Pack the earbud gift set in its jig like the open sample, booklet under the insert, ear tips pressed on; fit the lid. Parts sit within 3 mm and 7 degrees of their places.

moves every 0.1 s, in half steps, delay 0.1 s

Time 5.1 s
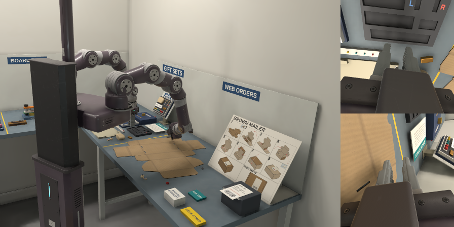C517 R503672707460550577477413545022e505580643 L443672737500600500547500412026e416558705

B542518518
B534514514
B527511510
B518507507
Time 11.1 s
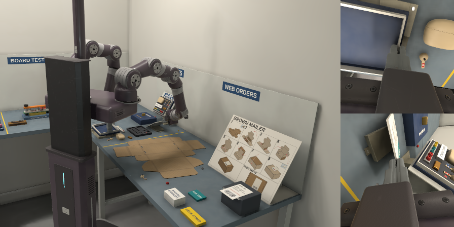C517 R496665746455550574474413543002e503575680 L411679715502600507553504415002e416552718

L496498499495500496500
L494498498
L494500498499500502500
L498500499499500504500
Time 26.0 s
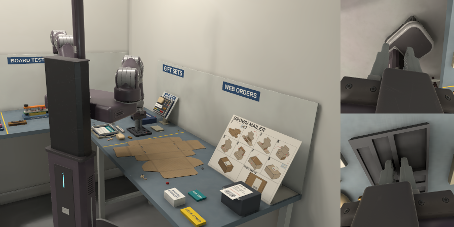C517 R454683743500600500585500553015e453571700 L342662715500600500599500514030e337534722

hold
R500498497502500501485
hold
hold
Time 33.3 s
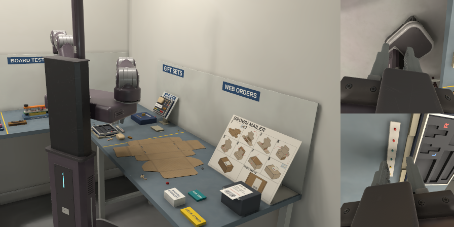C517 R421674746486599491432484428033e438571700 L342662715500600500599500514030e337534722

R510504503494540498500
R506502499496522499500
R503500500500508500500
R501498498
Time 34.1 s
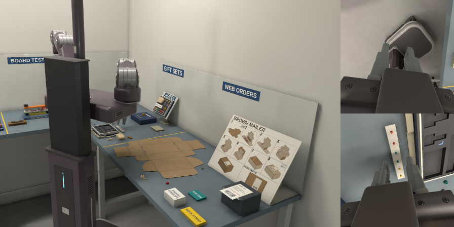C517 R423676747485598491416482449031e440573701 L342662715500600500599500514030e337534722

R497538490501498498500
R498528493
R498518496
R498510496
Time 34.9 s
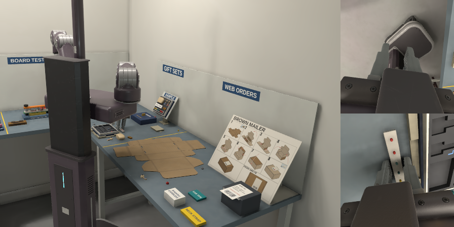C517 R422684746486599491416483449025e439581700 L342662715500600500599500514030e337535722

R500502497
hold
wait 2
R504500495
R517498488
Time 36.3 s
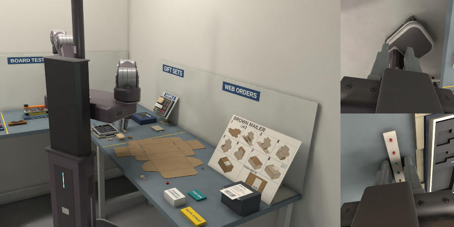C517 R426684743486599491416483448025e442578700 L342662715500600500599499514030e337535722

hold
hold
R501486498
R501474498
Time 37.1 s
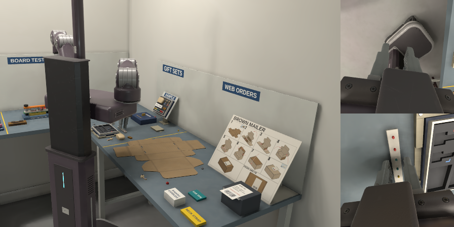C517 R427681743486599491422484439025e442574701 L342662715500600500599500514030e337534722

R501492498510428503500
R501492498510422503500
R501492498510420503500
R501492498512420502500
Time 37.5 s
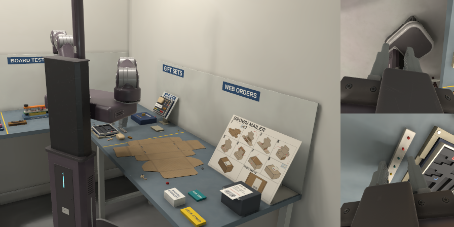C517 R427680744489599492466489406038e441573700 L342662715500600500599500514030e337534722

R501492498512420502500
R501492498510420503500
R502492497509420502500
R501492498507420501500
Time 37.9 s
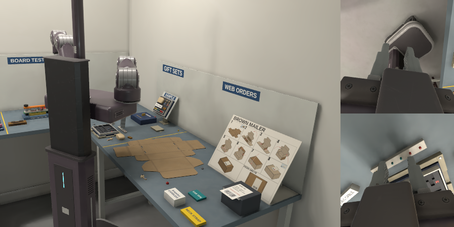C517 R427678744491599494525497403038e440571700 L342662715500600500599500514030e337534722

R501490498507420501500
R500492497507420501500
R500492497507418501500
R501492498506418499500
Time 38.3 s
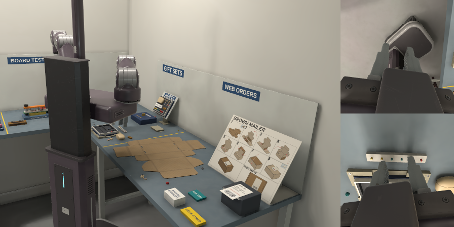C517 R427677744494600496576502435038e439569699 L342662715500600500599500514030e337534722

R501492498506420499500
R501492498504420498500
R501492498504420498500
R500492497504420498500
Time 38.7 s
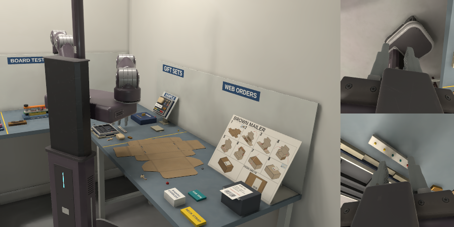C517 R427676744497600497600503490038e438568699 L342662715500600500599500514030e337534722

R500492497504424498500
R500492497502430497500
R501494496501450498500
R500496497500470500500
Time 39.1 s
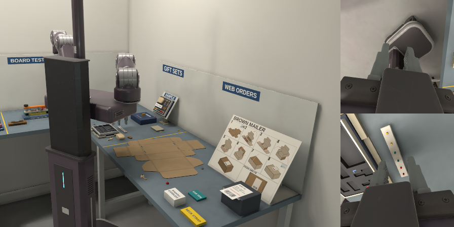C517 R427674744500600499590501543038e437566698 L342662715500600500599500514030e337534722

R501498498500486500500
hold
hold
R500522497501500498487
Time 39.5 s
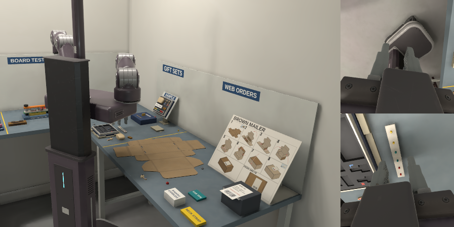C517 R427674744500600499586501552038e437566698 L342662715500600500599500514030e337534722

R497542498503498500500
R498544499
R501532498
R502518497
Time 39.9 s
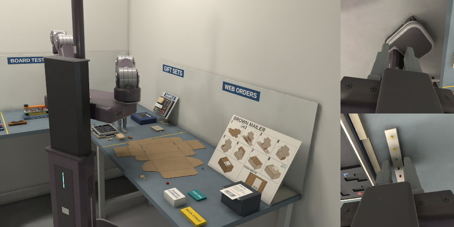C517 R426682744500600500585500552025e436572699 L342662715500600500599500514030e337534722

R500508497
hold
hold
R501498498500500500484
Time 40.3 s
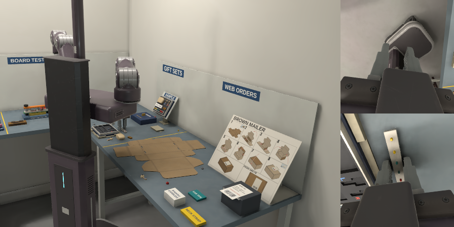C517 R426684744500600500585500552025e436575699 L342662715500600500599500514030e337534722

hold
hold
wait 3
R502486497
R500474497
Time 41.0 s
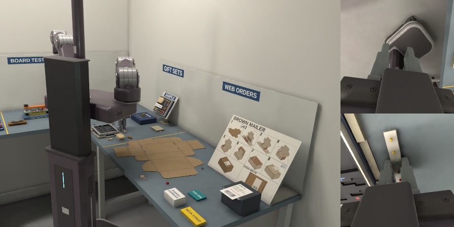C517 R426684744500600500585500552017e436575699 L342662715500600500599500514030e337534722

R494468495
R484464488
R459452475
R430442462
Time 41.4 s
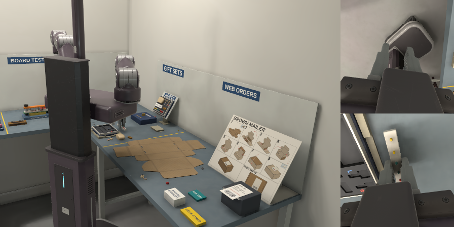C517 R425678743500600500585500552017e435568698 L342662715500600500599500514030e337535722

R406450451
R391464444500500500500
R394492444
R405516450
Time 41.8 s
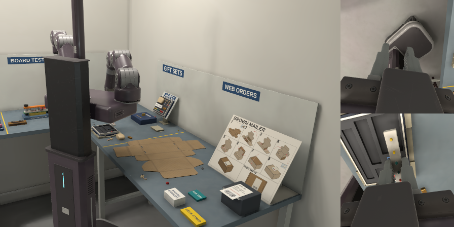C517 R406668734501600501585499552018e423558692 L342662715500600500599500514030e337535722

R435528463
R465526480
R486516489
R495504496
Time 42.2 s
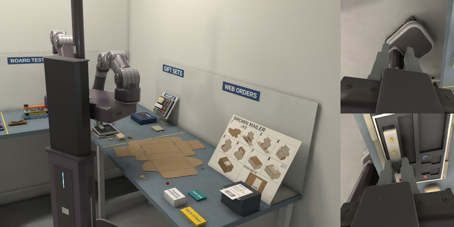C517 R392673726501600500585499552017e414562688 L342662715500600500599500514030e338534722

hold
hold
R502508497497500498500
R505516497494500495500
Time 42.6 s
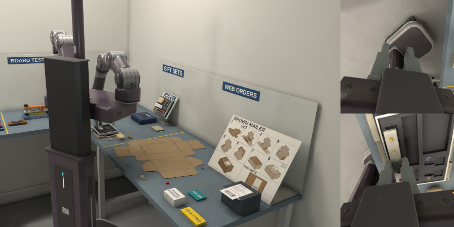C517 R391674726500600500585500552017e414562688 L342662715500600500599500514030e337534722

R505518497495500496500
R501512498
R498508499
R499502502
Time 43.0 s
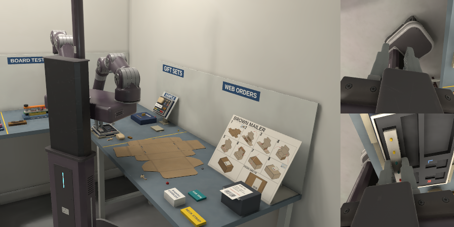C517 R391677726503600497585500552017e413567689 L342662715500600500599500514030e337534722

R501504498503500502500
R501508496506500505500
R501506496506500505500
hold
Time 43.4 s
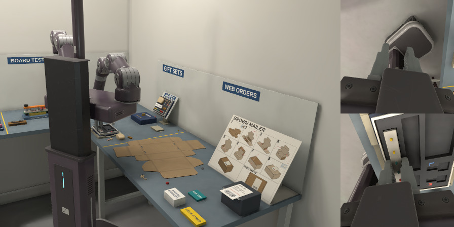C517 R391679726500600500585500552017e413567689 L342662715500600500599500514030e337534722

hold
R501500496498500499510
R501500496498500499504
hold
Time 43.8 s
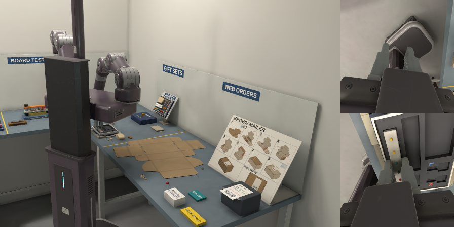C517 R391679726500600500585500552027e413567689 L342662715500600500599500514030e337535722

hold
R502500497
R502490497
R504478495 L503498500500500500508
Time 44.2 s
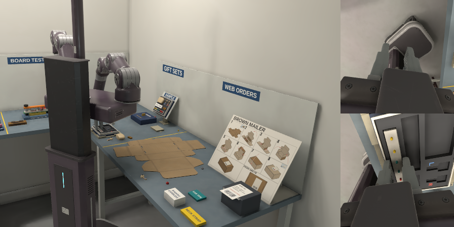C517 R391678726500600500585500552021e413567689 L342662715500600500599500514030e337534722

R512474492503504500500 L512494507500506500500
R524478483502512501500 L525490520500514500500
R550480463500522500500 L554486538500526500500
R576478446498530499511 L581486552500536500500
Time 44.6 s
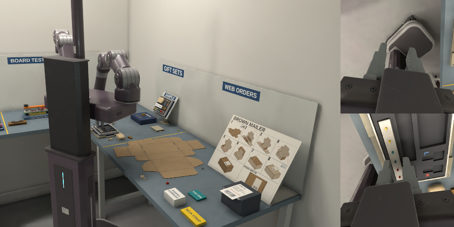C517 R395674723500600501588500547021e415561688 L346661718500600500600500507038e341533723

R594480434500536500500 L607494549500542500500
R601486427500540500500 L619504536501546498500
R604490424500540500500 L625514513501548498500
R604490424498540499500 L626520490501550498500
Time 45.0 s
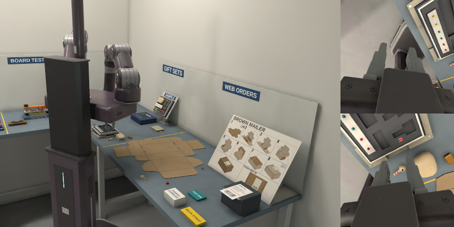C517 R415670709500600501598500521032e424549686 L369660728500600499597500475038e366532730

R604492424498542499500 L623524467501550498500
R603496426498540499500 L616526454501548498500
R597496429500538500500 L603526441500542497500
R591496434499536502500 L591526434500538497500
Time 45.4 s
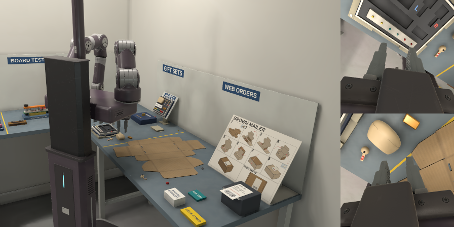C517 R437669693500600501600500492032e437543684 L395666720499600500582501443038e395538727

R591498434498536499500 L582524429500530497500
R599498430498538499500e590498474 L578526424500520497500
R604498427498540499500e601500476 L562522435500512497500
R605500425500542497500e612502472 L540514453
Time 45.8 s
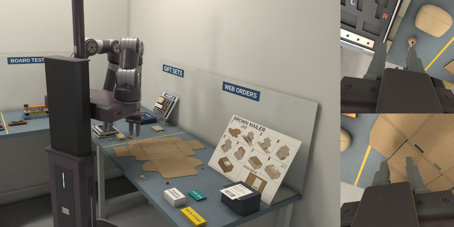C517 R457668679499600500594501465032e455541679 L412672705499600500570501428038e418544713

R604502427500542497500e618506458 L518506474
R603502426500542497500e620504442 L506502489
R604502424500542497500e616504428 L500500497
R605502425500540497500e606504415
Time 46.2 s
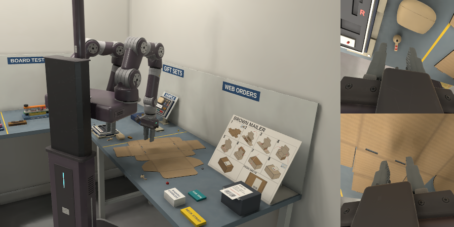C517 R479669663499600501578502438032e481542670 L416673700500600500569500427038e425546706

R605502425498538496500e593502408
R605504425497538498500
R604504424497530498500
R604504424497520498500
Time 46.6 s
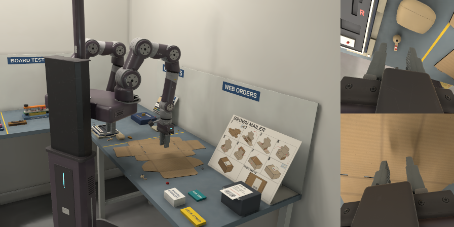C517 R502670647499600501558501418032e502543650 L416673700500600500569500427038e424546707

R605504425
R604504427500504497500
R603506426
R603508426
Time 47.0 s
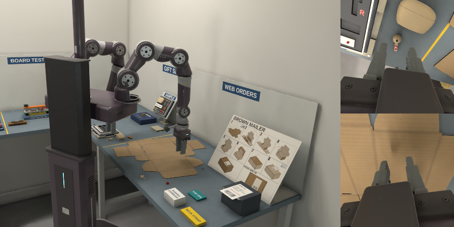C517 R524671631500600500552500415032e512545632 L416673700500600500569500427038e424546707

R600510426
R593510428
R573508443
R550506463
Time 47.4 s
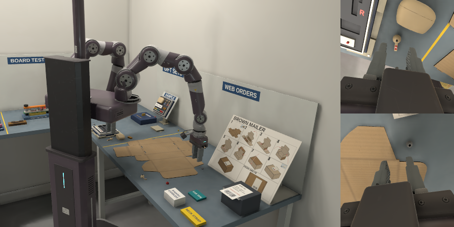C517 R544674617500600501552501415032e519551619 L416673700500600500569500427038e424546707

R526502480
R509500492498500499500
hold
hold
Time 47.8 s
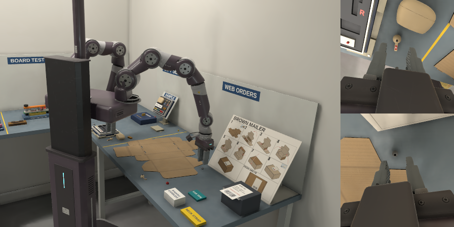C517 R549675613500600501552501415032e521554616 L416673700500600500569500427038e424546707

Re486508502 Le503500500
hold
R497502500500500500488 L497504500500498500487
R501522506 L499526502500490500500
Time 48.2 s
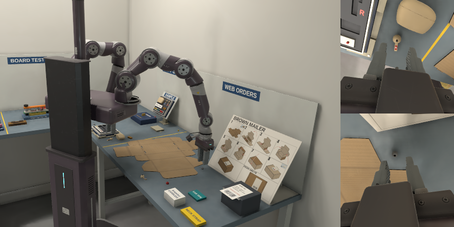C517 R549675613500600500552500415032e519555616 L416673700500600500569500427038e425547707

R501542511498500499500 L500546503500484500500
R501538508 L500546503
R499524502 L499536502
R497512500 L497522500501500498500
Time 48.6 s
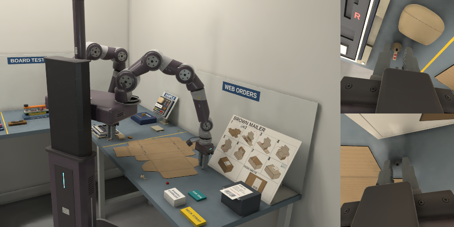C517 R550683615500600500552500415020e520561617 L416682701499600500574500433025e426555708

R496504499 L497510500
hold
R498500499 L498500499
L498498499500500500485
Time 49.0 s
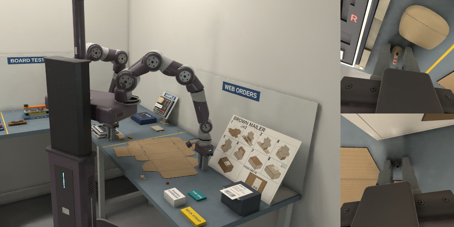C517 R550684615501600500552499415020e521563617 L416684701500600500574500433025e427558709

hold
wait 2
L498500499
L498500499500500500493
L497500500500500500504
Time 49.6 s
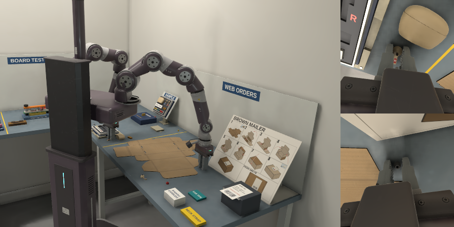C517 R550684615500600500552499415020e521563617 L416684701500600500574500433017e427558709

hold
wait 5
R494496501
hold
hold
